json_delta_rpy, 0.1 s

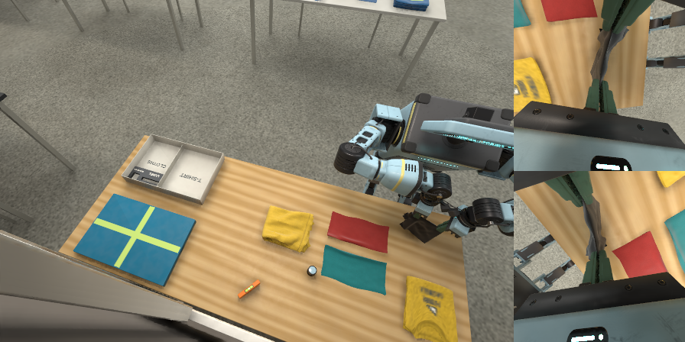R 415 -46 154, 4 14 -99, 94 -34 -1, 3. L 445 43 151, -5 -12 -99, -94 34 1, 4. Base. Camera 1008 -519 1136, -51 -19 -84, -32 95 -2

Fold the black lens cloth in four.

{"right": {"position": {"x": 0.3, "y": -4.3, "z": -0.2}, "rotation": {"roll": 0.5, "pitch": -0.2, "yaw": 3.9}, "grip": 0.00}, "left": {"position": {"x": -5.1, "y": -1.0, "z": -0.2}, "rotation": {"roll": 0.0, "pitch": 0.0, "yaw": 3.9}, "grip": 0.01}}
